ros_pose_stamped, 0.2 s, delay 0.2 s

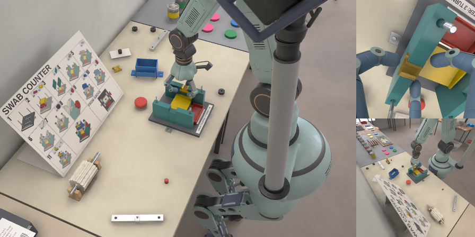R 284 -82 69, -5 0 -100, 4 100 0, 46, tips 0 -32 132, 27 15 132, -27 15 132. Base. Camera -32 784 1013, 23 -60 -77, -92 -39 2
pose: {position: {x: 0.2844, y: -0.0820, z: 0.0691}, orientation: {x: -0.022, y: -0.999, z: -0.001, w: 0.024}}
gripper: {position: 0.0462}
thumb: {thumb_x: 0.0000, thumb_y: -0.0321, thumb_z: 0.1324}
index: {index_x: 0.0265, index_y: 0.0154, index_z: 0.1320}
middle: {middle_x: -0.0268, middle_y: 0.0146, middle_z: 0.1321}
base: {forward: 0.0000, left: 0.0000, turn_left: 0.000}

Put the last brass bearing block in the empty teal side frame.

pose: {position: {x: 0.2896, y: -0.0822, z: 0.0994}, orientation: {x: -0.033, y: -0.999, z: 0.001, w: 0.023}}
gripper: {position: 0.0470}
thumb: {thumb_x: 0.0000, thumb_y: -0.0316, thumb_z: 0.1321}
index: {index_x: 0.0263, index_y: 0.0152, index_z: 0.1320}
middle: {middle_x: -0.0278, middle_y: 0.0153, middle_z: 0.1321}
